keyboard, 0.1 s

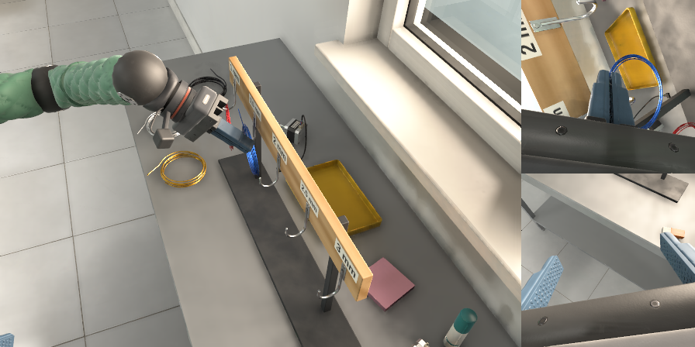R -256 533 220, 47 62 63, 87 -17 -47, 110. L -29 565 622, 81 57 -14, -48 77 42, 1. Base. Camera 755, 0 72 70, 100 0 0

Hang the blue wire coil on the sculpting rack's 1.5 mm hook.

L> f6 s1 z2
